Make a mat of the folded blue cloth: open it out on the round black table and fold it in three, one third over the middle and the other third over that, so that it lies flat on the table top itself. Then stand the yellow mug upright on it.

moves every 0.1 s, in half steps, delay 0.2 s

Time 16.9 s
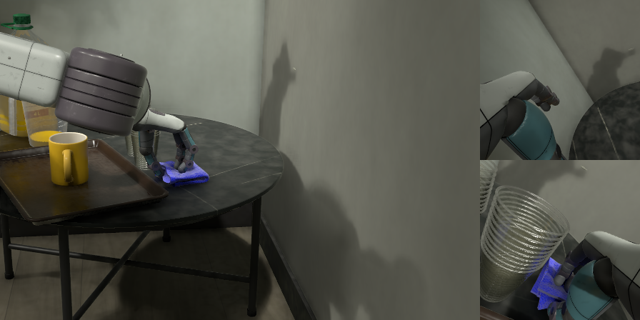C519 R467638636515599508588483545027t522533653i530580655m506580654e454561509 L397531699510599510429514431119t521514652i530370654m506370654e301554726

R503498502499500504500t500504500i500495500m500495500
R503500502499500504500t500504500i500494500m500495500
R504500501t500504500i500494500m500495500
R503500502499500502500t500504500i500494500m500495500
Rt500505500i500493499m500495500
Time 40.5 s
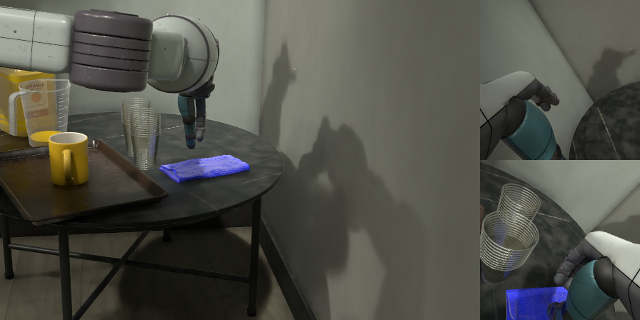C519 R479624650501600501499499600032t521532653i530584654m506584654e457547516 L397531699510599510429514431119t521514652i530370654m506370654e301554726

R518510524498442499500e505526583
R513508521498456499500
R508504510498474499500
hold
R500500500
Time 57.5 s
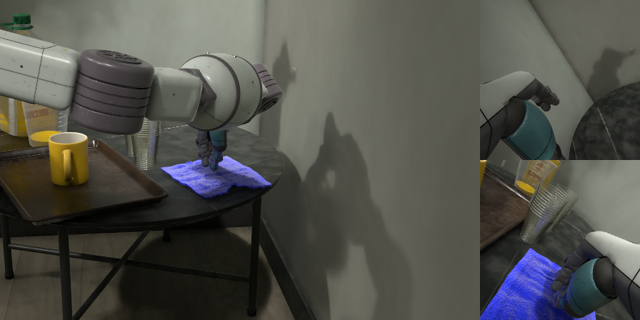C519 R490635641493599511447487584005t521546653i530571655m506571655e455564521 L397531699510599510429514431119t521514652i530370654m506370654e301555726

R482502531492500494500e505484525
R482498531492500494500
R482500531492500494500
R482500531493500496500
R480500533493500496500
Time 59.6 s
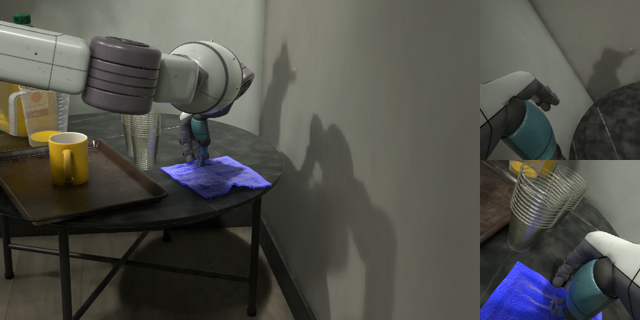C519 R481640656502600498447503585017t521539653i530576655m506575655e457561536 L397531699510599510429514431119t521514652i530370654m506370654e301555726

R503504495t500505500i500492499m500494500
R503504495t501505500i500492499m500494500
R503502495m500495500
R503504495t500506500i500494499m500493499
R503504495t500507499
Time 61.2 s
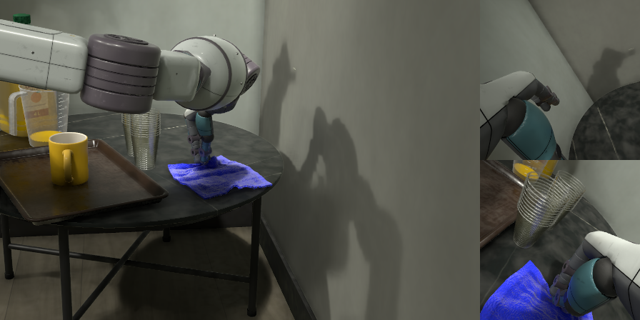C519 R485635650503600497447504585000t520551653i530560654m506562655e457559531 L397531699510599509429514431119t521514652i530370654m506370654e301555726

R524510461518500512500
R517512471515500510500
R513508480510500507500 L500500500
R506504492505500503500
R501504498502500501500
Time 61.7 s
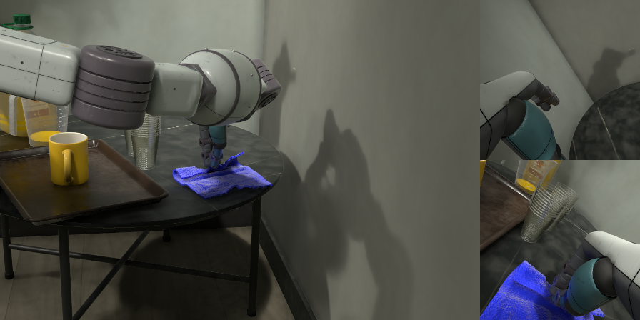C519 R491634639494599511448488584000t520551653i530560654m506562655e456562521 L397531699510599510429514431119t521514652i530370654m506370654e301555726

R500500500
hold
R501500498
R505502489500498500500
R511506481502494501500
R514508476504492501500
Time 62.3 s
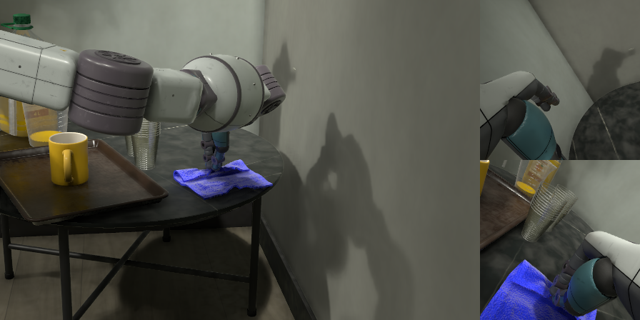C519 R492635638492599513448485584000t520551653i530560654m506562655e455563520 L397531699510599510429514431119t521514652i530370654m506370654e301555726

R510508478503494499500
R506504484
hold
hold
hold
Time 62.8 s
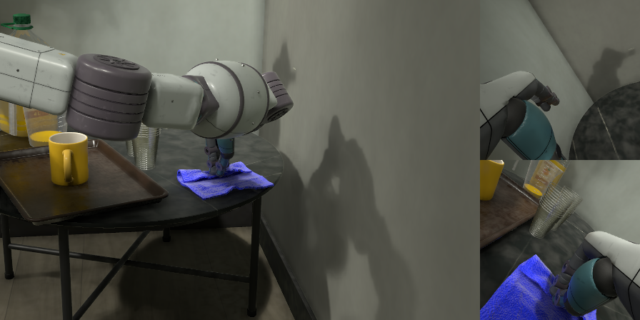C519 R495636633491599515444483581000t520551653i530560654m506562655e455565518 L397531699510599510429514431119t521514652i530370654m506370654e301555726

Rt504523490i499486494m501493495
Rt503507496i499502500m500504498
Rt501487501i500518502m500515500
Rt501482502i499519501m500514500
Rt501480502i500517501m500515501
Rt500490500i499509499m500509500
hold
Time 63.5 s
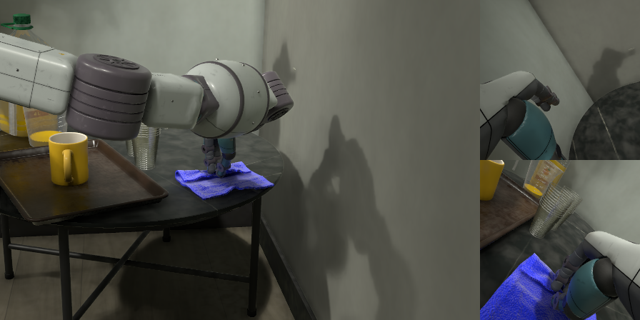C519 R495636633491599515444483581012t521542653i531574656m506574654e455565518 L397531699510599510429514431119t521514652i530370654m506370654e301555726

hold
hold
hold
hold
R500498500e503490502
R500496500e503492502
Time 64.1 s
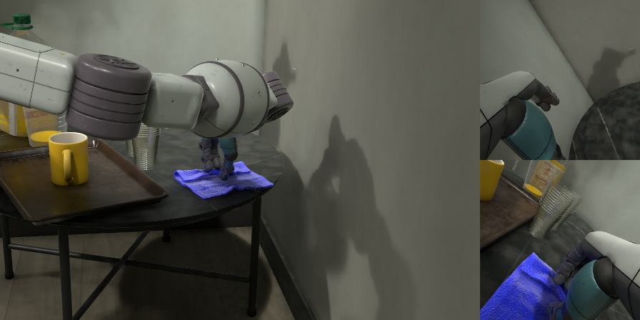C519 R495636633491599515444483581030t521533653i530583655m506583654e455565518 L397531699510599510429514431119t521514652i530370654m506370654e301555726

R501494498
R501490498
R502482497
R503474495498508499500
R504464493492522497500
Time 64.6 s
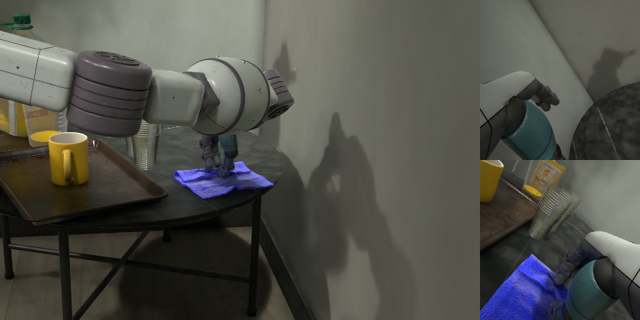C519 R495634633491599515444483581030t521533653i530583655m506583654e455563518 L397531699510599510429514431119t521514652i530370654m506370654e301555726

R506462492488538497500
R507466490488556497500e495456443
R509478489489566498500e491456441
R511488491493566500500e490464450
R512496493497564501500e492466461
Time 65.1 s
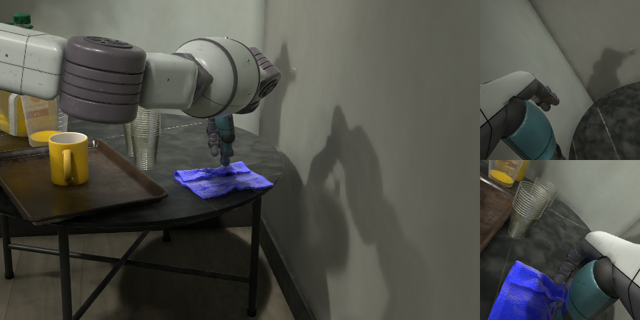C519 R497626630498600507475493597030t521533653i530583655m506583654e454556508 L397531699510599509429514431119t521514652i530370654m506370654e301555726

R512498493497560501500e492474468
R510498492497558501500e494480477
R509498494498556499500e495486482
R512498493498558499500e496496488
R512500493497560501500
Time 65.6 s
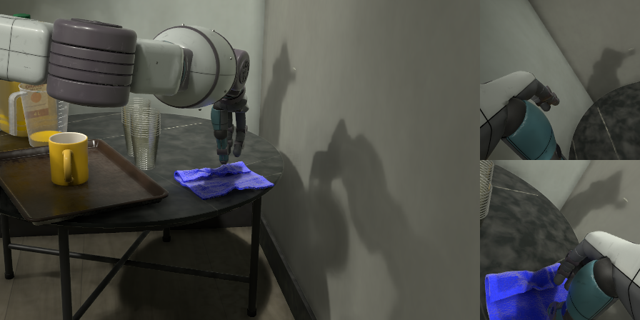C519 R500625628500600503532497595030t521533653i530583655m506583654e453548499 L397531699510599510429514431119t521514652i530370654m506370654e301555726

R513500492497564501500
R513500492497570501500
R512502493497574501500
R511504495497578501500e513506542
R509506494497578501500e515506553
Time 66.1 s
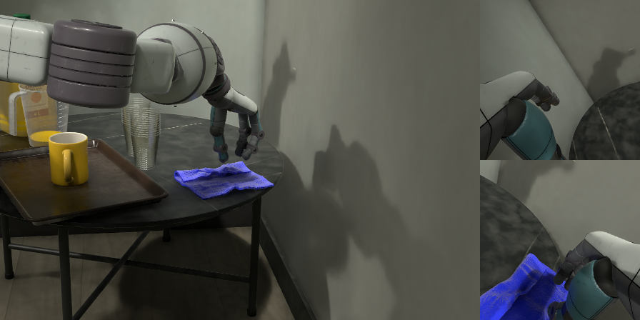C519 R503624626499600501581500559030t521532653i530583655m506583654e453548499 L397531699510599510429514431119t521514652i530370654m506370654e301555726

R507506493497578498500e515510563
R506508494497578498500e515510571
R505510496497578501500e515510578
R506510494497580501500e511516580 Le492496504
R506508494497580501500e509518580
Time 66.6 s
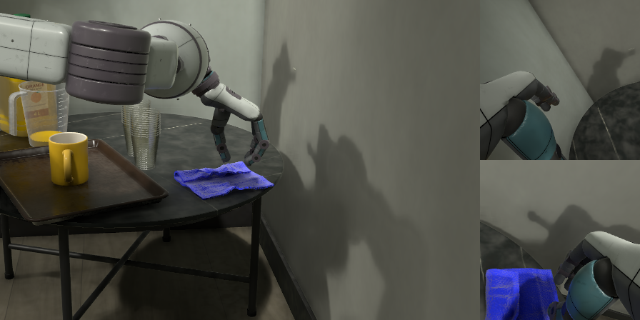C519 R506625624500600502599500489030t521533653i530583655m506583654e456550512 L397531699510599510429514431119t521514652i530370654m506370654e301554726

R506508494496576502500e506518581
R505508496496572502500e502522576
R502508497496558502500e500518560
R499506497497542501500e500510543
R499504497497524501500
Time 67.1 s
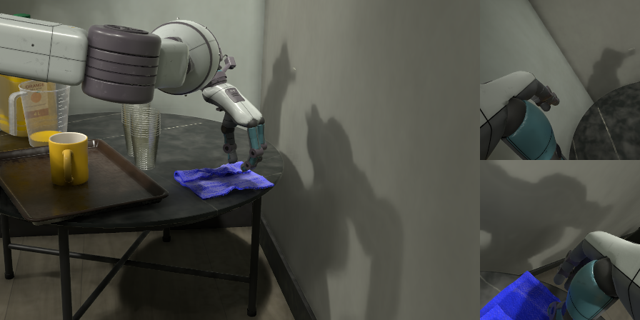C519 R508627623501600501569501427030t521532653i530583655m506583654e458555532 L397531699510599510429514431119t521514652i530370654m506370654e300554726

hold
hold
R496502502
R486504507500502500500
R471508514
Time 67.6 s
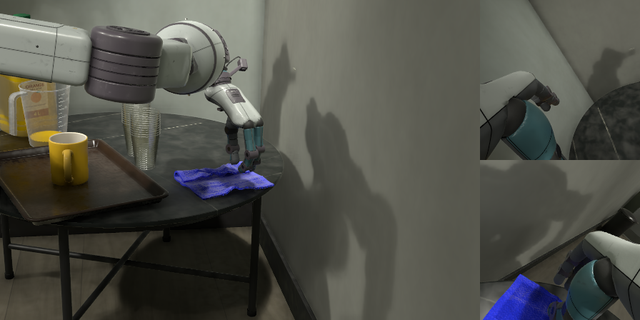C519 R508628622501600500557500418030t521532653i530583655m506583654e458556538 L397531699510599510429514431119t521514652i530370654m506370654e300554726

R454512522498504499500
R441514527497506501500e499500526
R433516532497506501500e502478533
R436516531498506499500e502474537
R444520525e500486529
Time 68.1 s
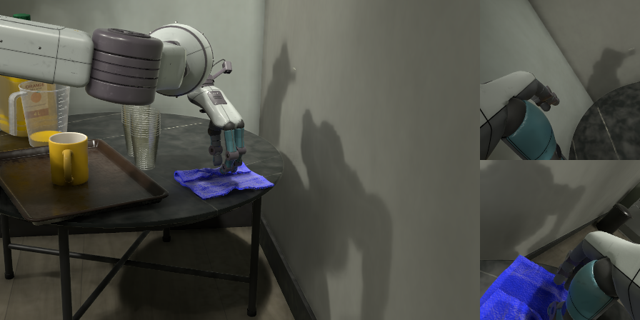C519 R496631627501600499554499416030t521533653i530583655m506583654e457558541 L397531699510599510429514431119t521514652i530370654m506370654e300554726

R456524519499504502500
R475530512
R492532504
R500524500
R500512500
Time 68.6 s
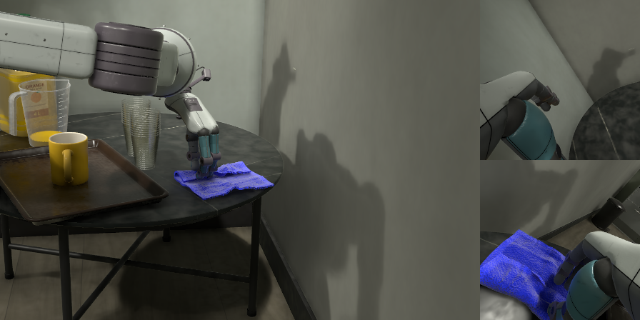C519 R485637633502600498551497414030t521532653i530583655m506583654e457556548 L397531699510599510429514431119t521514652i530370654m506370654e300554726

R499506502
hold
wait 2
R499504502t500500501i500498500m500498500
R498504503t500504501i500495500m500495500
R498504503i500495500
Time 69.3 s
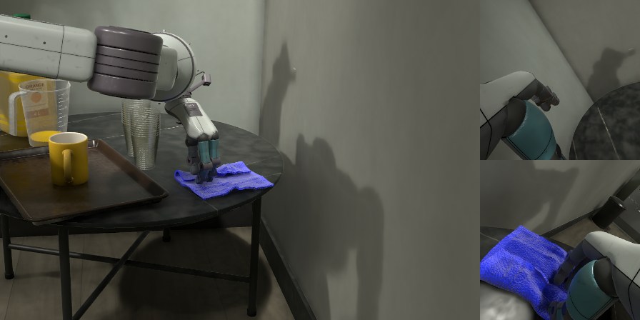C519 R485639633501600498551498414029t521534653i530583655m506583654e457558549 L397531699510599510429514431119t521514652i530370654m506370654e300554726

R498504503t500505500i500494500m500495500
R497504505t500506500i500494500m500495500
R497504505i500494500m500495500
R498504503t500505500i500494500m500495500
R499502502t500505500i500494500m500495500
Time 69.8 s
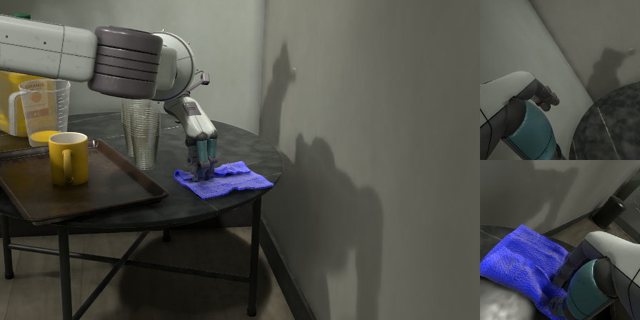C519 R484639634501600498551498414014t521540654i530574655m506576655e456558550 L397531699510599510429514431119t521514652i530370654m506370654e300554726

R498502503t500506500i500494500m500495500
R498502503t500506500i500493500m500495500
Rt500506499i500493499m500495499
R500504500t500507499i500492498m500494499
Rt500503499i500495499m500494500
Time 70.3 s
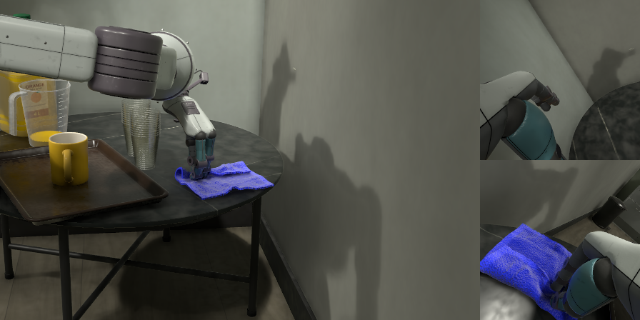C519 R483639635501600498551498414002t522546654i530568656m506568655e456559551 L397531699510599510429514431119t521514652i530370654m506370654e300554726

hold
R500504500t500509498i499492498m500498499
R500502500t501521494i499486495m501495497
R501498498t503531489i498480492m501492495
R504492493t503534486i498476490m501490494
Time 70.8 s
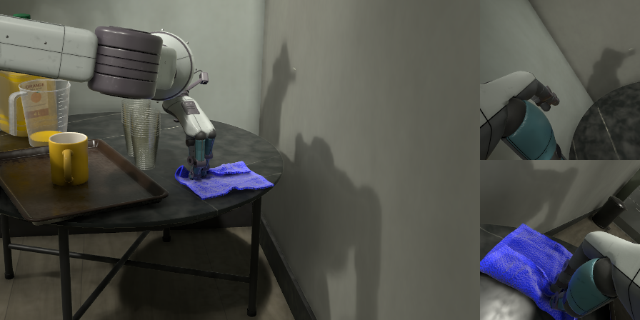C519 R483639635501600498551498414000t521546655i530566656m505565655e456559551 L397531699510599510429514431119t521514652i530370654m506370654e300554726

R509486487502500501500
R512484479e505484472
R514488476502500501500
R514492476502500501500
R513498480t503534486
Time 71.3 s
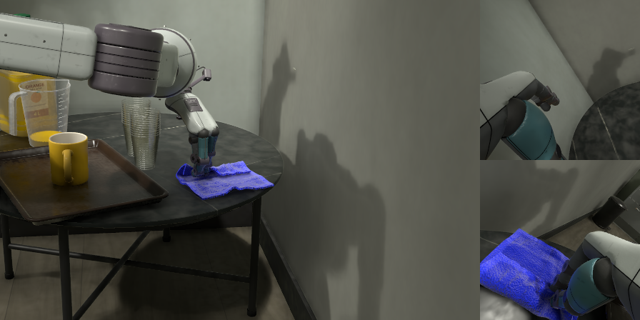C519 R485636632501600499551499414000t522547654i531564655m506564654e457557548 L397531699510599510429514431119t521514652i530370654m506370654e300554726

R509504487
hold
hold
hold
Rt503533487i497479491
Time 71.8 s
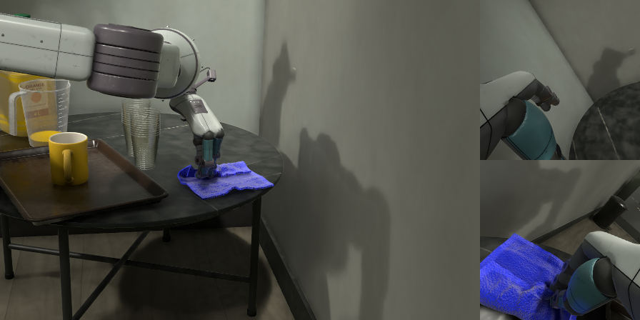C519 R487636628500600500551500414000t522547655i531564655m506564654e457556543 L397531699510599510429514431119t521514652i530370654m506370654e300554726

R501500498t502523491i498488495m500498498
Rt500502497i498507500m500511500
Rt499487499i498518500m500512500
Rt500484500i499518499m500518501
Rt500484500i499516499m500513501
Rt500494500i499506500m500508501
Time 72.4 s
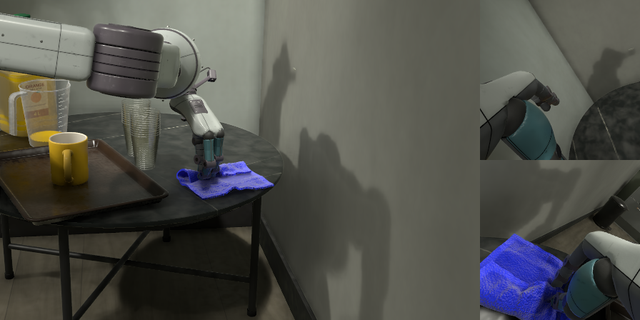C519 R488636628500600500551500414012t522542653i531574655m506574654e457556543 L397531699510599510429514431119t521514652i530370654m506370654e300554726

Rt500499500i500501500m500502500
Ri500498500
R501498498
R502498497
R503498495
R503498495
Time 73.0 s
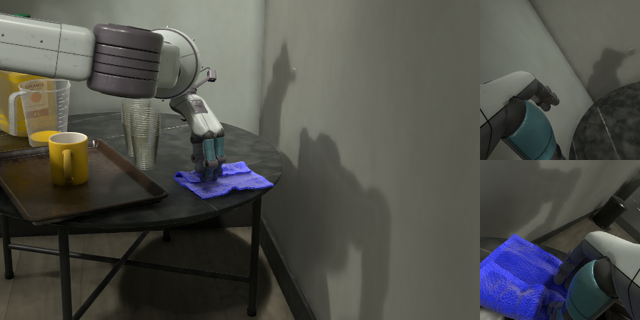C519 R488636628500600500551500414031t521532653i530583655m506584654e457556543 L397531699510599510429514431119t521514652i530370654m506370654e300554726

R502492494
R504484493
R512474493
R522470493
R539476488e503478492
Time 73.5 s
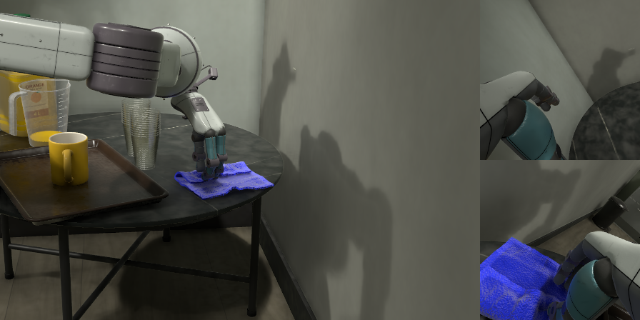C519 R489634626500600500551500414031t521532653i530583655m506584654e458555541 L397531699510599510429514431119t521514652i530370654m506370654e300554726

R553486485502500501500
R562496484503500502500
R560504482503500502500
R548506486504500501500
R530504491
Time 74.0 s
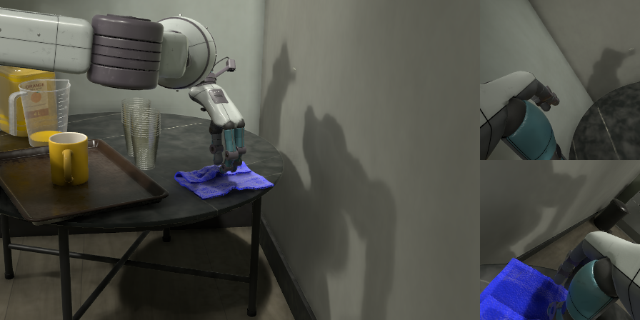C519 R500629623499600501551501414031t521532653i530583655m506584654e458552539 L397531699510599510429514431119t521514652i530370654m506370654e300554726

R515502496
hold
hold
hold
R501510496
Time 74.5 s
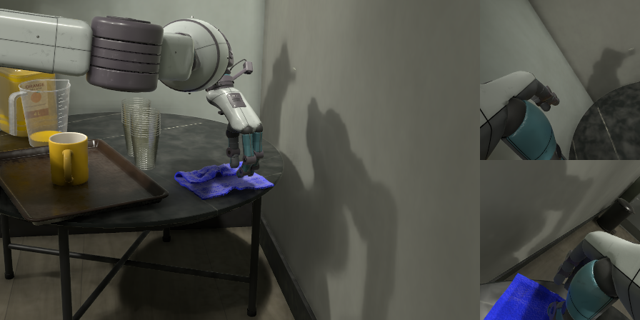C519 R508630621499600503551503414031t521532653i530583655m506584654e458552538 L397531699510599510429514431119t521514652i530370654m506370654e300554726

R501520491
R502532489500498500500e499506497
R503538492e498510499
R502534494e499512502
R499528497
